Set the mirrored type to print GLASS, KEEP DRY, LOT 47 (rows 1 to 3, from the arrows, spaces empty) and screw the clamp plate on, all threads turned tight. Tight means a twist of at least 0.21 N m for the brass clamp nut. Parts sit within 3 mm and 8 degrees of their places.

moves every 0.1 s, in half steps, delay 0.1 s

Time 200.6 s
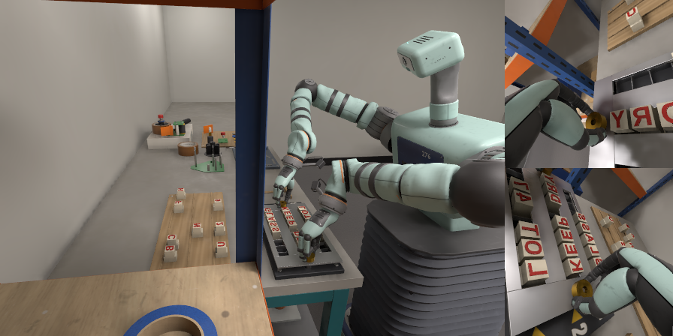C522 R527609447501600500424501435010t513523604i513557605m505536560e554532530 L537609385501600500578500563010t513476604i512444605m506463560e585542337

R502496500500612502500t503521492i504477491m500500497 L504498499500610500500t502472488i505528487m500500497
R502496500500614502500t503523491i503475490e481478395 L504496499500614500500t502475490i505526490
R504496499502612502500t505526490i502473488m500500497e495468380 L504496499502614500500t501479492i504523491m500500497
R504496501502606500500t505525490i502474489 L504498501502608500500t500483494i503519493
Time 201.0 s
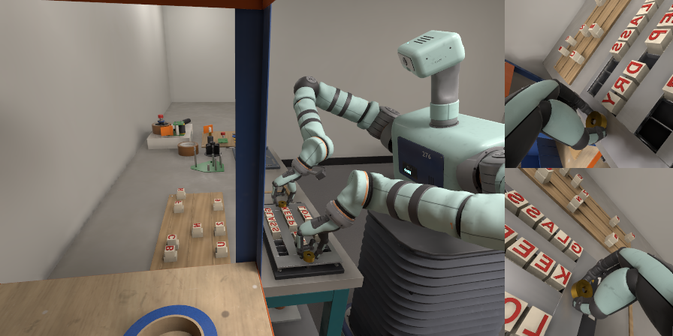C522 R527609447501600499401501511010t511524604i515556605m505536557e551529513 L537609385502600499599498486010t514475604i512443605m506463557e600549323

R503494503502596500500t505523491i502476490m500500497 L502496500503594503500t499488497i503515496m500500498
R503494503502560502500t504521493i503479493 L502496500503558503500t498491498i502513497m500500498
Rt504518494i500481493 L502496502t499492498i502512497m500500498
Rt508522492i496477490m500501499 L502496502t499492498m500500498
